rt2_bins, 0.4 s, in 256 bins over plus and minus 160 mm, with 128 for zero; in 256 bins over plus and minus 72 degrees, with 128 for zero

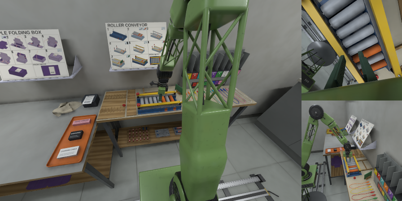R 623 16 96, 4 5 -100, 97 -26 3, 36. Base. Camera 23 182 627, 74 -11 -66, -15 -99 0

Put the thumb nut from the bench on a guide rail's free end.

0 128 128 128 128 128 128 167 128 89 128
